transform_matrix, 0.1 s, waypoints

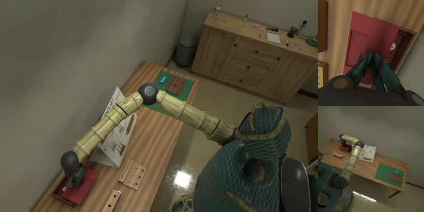R 781 179 104, -1 -1 -100, 100 -3 -1, 11. Base. Camera 351 550 1315, 14 -65 -74, -93 -34 13
matrix: 0.028 1.000 -0.007 0.781 1.000 -0.028 -0.005 0.179 -0.006 -0.007 -1.000 0.104; gripper: 0.011
base: 0.000 0.000 0.000

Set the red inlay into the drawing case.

matrix: 0.028 1.000 -0.007 0.787 1.000 -0.028 -0.006 0.179 -0.006 -0.007 -1.000 0.104; gripper: 0.000
base: 0.000 0.000 -0.001
